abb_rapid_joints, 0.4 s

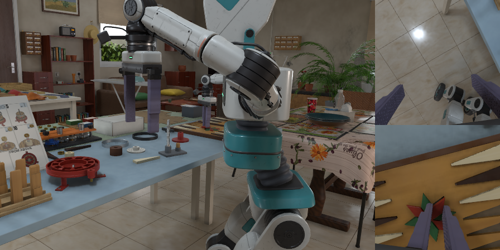R joints 74 111 -84 79 97 -82 -65, 206 -710 46, 0 0 -100, 55 -84 0, 19. L joints 145 74 -115 101 -69 115 -117, 360 420 271, 0 0 -100, 56 -83 0, 128. Torso joints 290. Base. Camera 201 1207 427, 6 -98 -20, -100 -6 3
T_ROB_R: MoveAbsJ [73.6,110.7,-83.8,79.4,97.5,-82.3,-64.9], vmax, fine, tool0;
T_ROB_R: g_MoveTo 19.5;
T_ROB_L: MoveAbsJ [145.4,73.7,-114.8,101.3,-69.1,115.1,-116.7], vmax, fine, tool0;
T_ROB_L: g_MoveTo 128.0;
Set_torso [290.5];
Set_base [0.0,0.0,0.0];

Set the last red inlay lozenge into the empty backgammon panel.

T_ROB_R: MoveAbsJ [73.6,110.6,-84.7,79.3,97.7,-81.3,-65.1], vmax, fine, tool0;
T_ROB_R: g_MoveTo 9.6;
